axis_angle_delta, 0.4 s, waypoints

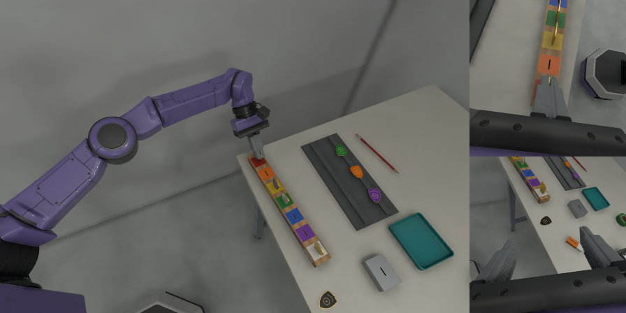R 505 -185 161, 57 57 -59, 82 -39 42, 94. L 655 316 65, 0 -62 -79, -100 0 0, 1. Camera 442 -39 700, 19 50 -84, 90 -44 -6

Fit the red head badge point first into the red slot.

right position: 0.0 0.0 0.0
left position: -0.1 -0.1 -0.8; rotation: 0.49 -0.12 0.86 0.2; gripper: 0.0
